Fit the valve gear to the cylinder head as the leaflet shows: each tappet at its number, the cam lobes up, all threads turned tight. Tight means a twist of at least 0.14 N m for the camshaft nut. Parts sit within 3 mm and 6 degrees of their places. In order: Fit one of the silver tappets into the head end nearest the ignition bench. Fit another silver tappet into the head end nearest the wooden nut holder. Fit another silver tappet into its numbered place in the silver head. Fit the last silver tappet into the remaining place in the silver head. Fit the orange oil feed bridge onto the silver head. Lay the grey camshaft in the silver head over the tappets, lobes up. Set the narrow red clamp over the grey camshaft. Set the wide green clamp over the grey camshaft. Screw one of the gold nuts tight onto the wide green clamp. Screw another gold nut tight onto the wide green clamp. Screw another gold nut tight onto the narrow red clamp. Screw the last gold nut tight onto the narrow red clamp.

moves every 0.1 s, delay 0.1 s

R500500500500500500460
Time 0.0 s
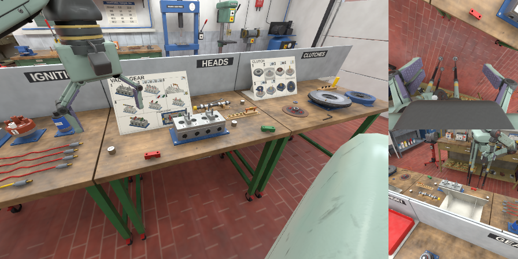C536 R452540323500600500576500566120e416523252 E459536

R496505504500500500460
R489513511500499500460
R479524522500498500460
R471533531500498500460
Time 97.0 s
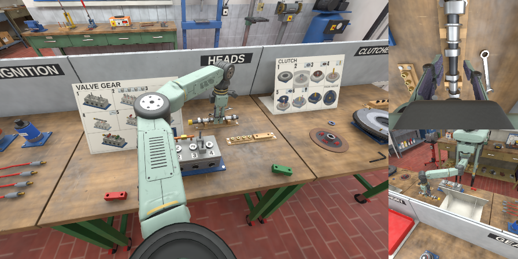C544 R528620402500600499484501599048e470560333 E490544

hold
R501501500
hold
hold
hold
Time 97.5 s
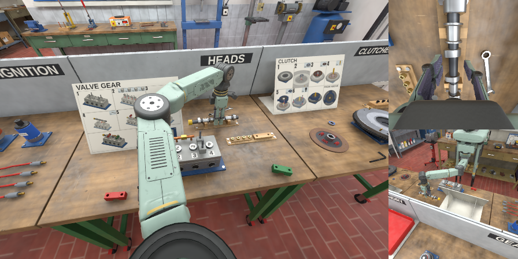C544 R528621402500600499484501599048e470561333 E490544

R499500500500499500460
R499500500500499500460
R500500500500500500460
R501500500500500500460
R500500500500500500463
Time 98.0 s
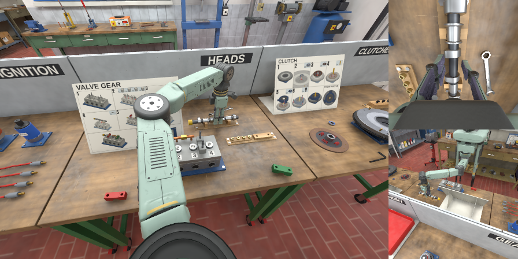C544 R528621402500600499484501599033e470561333 E490544

hold
hold
hold
hold
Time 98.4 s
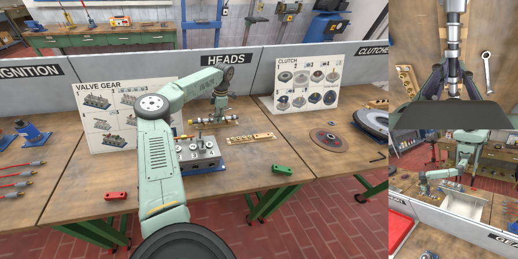C544 R528621402500600500483501599019e470561333 E490544

hold
hold
hold
R500493500
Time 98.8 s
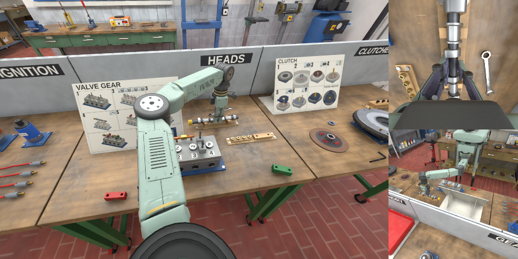C544 R528621402500600500483501599019e470561333 E490544

R500482500
R504466493
R510452481
R512446468
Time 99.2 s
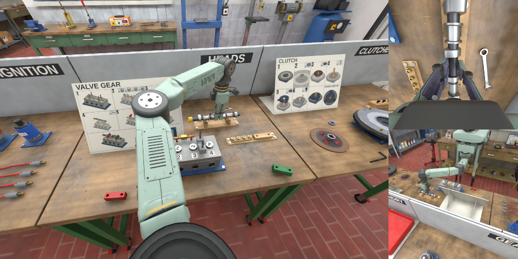C544 R529613400501600499483501599019e470558332 E490544

R510452458
R497461453
R480467451
R465470452
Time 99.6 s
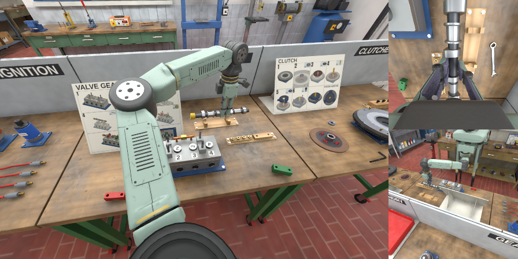C544 R530595383500600500483500599019e463547327 E490544

R460473454e455490469
R460474456e459492468
R460475456e461491464
R459479456e462492461
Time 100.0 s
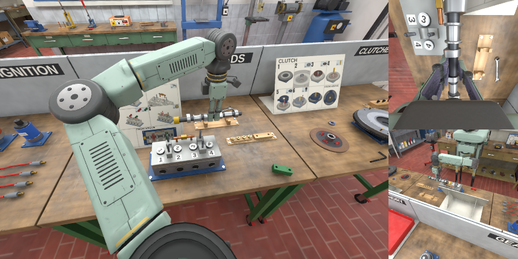C544 R512584362501600500483500599019e439541310 E490544

R455487456e460499457
R456501462e462508459
R458517468e465516461
R469526477e474518471
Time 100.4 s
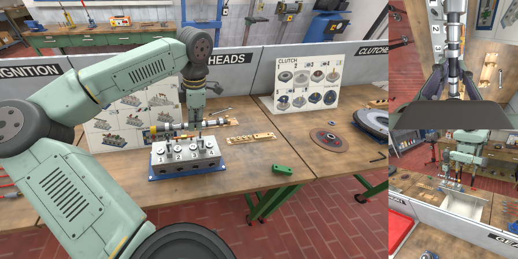C544 R497583347501600500483500599019e427542297 E490544

R483527488e485516485
R495519497e495510497
R500510500e499504501
R500502500e500501501
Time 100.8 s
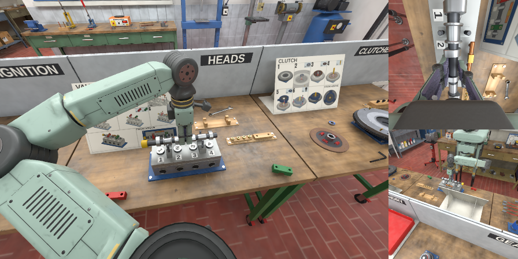C544 R490594342501600499483501599019e419549288 E490544

Re501497500
hold
R500497500
R500497500500501501500
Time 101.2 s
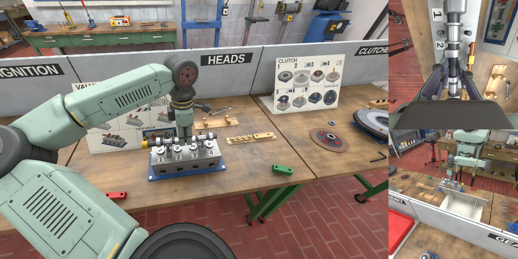C544 R490595342501600499483501599019e419549289 E490544

hold
hold
R500500500
R499505500500499500500
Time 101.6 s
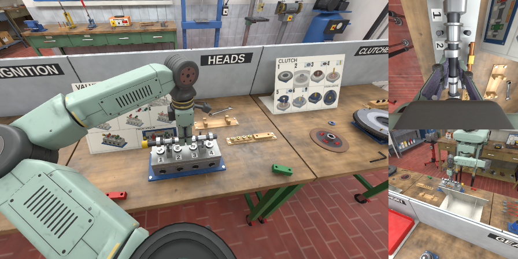C544 R490595342500600499484501599019e419549289 E490544

R499508500
R500509500
R500508500500500501500
R500507499
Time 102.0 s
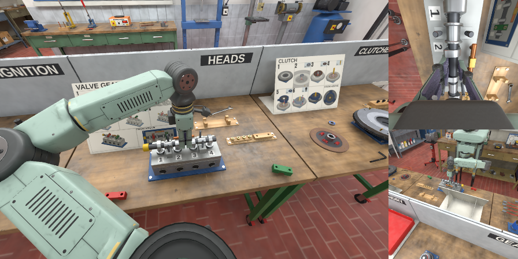C544 R490600343500600499483501599019e418552289 E490544

hold
R500499500
hold
hold
R500501500500500500515
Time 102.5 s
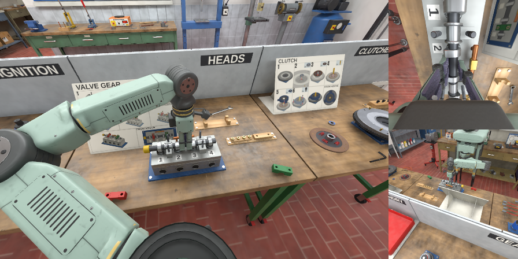C544 R490601343500600499483501599019e418552289 E490544

hold
hold
hold
hold
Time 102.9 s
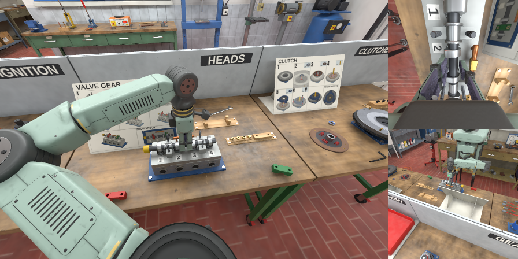C544 R490602343500600499483501599030e418553289 E490544

hold
R500493499
R500482499
R494470492
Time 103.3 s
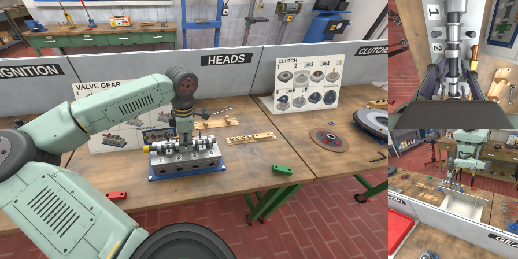C544 R490600343500600499483501599034e419551289 E490544

R484462479500501500500
R469466472500502500500e486489460
R454481474500502500500e483491446
R445497476499502500500e482498438
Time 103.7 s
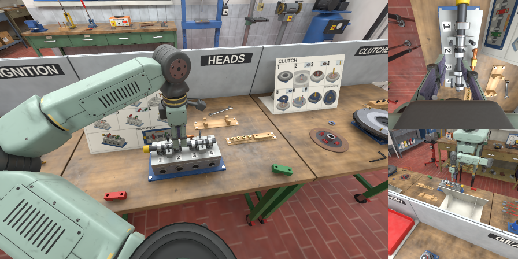C544 R483587336500600500485500599034e416547280 E490544

R445511475499502500500e486502437
R447521471499502500500e489507435
R450525468500502501500e495506434
R451527466500502501500e498515437
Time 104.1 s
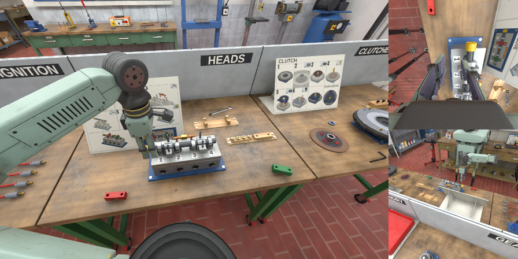C544 R461590325501600500488500599034e409548253 E490544

R452526466499502500500e503514440
R454526468499502500500e508509443
R455526469500502501500e510513449
R465525475500502501500
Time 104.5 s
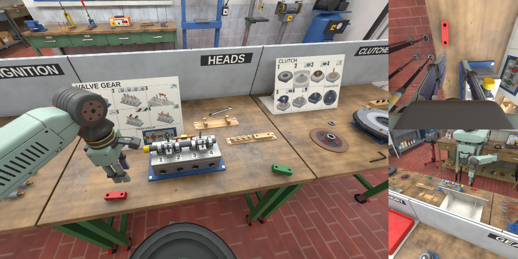C544 R440602310501600500491501600034e411553226 E490544

R481525487
R493521496
R498512499
R500505500
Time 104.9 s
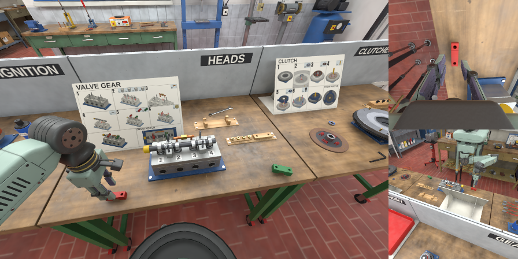C544 R430613303500600500493500600034e412561215 E490544

hold
hold
R500500500
hold
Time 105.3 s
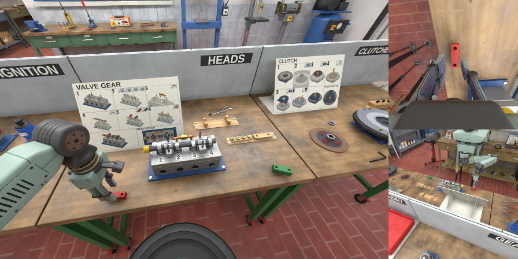C544 R430613303500600500492500600034e412561216 E490544

hold
R498510502500500500504
R497519504
R498521503
R499516501
